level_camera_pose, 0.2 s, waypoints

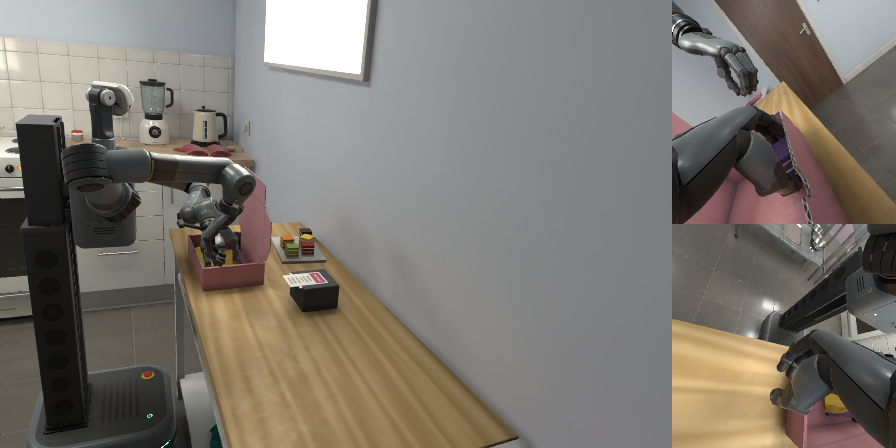R -252 533 1213, 37 93 7, -93 36 8, 26, tips 17 25 123, 25 68 124, 6 68 124, -15 69 121. L -332 644 1353, 13 95 -29, -37 32 87, 54, tips 17 -11 124, 27 -82 125, 6 -82 124, -13 -40 66. Base. Camera 1478, 3 32 95, 100 -9 0
R437633553537593507407536508026t500500500i500500500m500500500r500500500 L417661588513595471463532587054t500500500i500500500m500500500r500500500 B500500500

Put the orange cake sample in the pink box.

Rm500499500 L417660588516591463464540584054
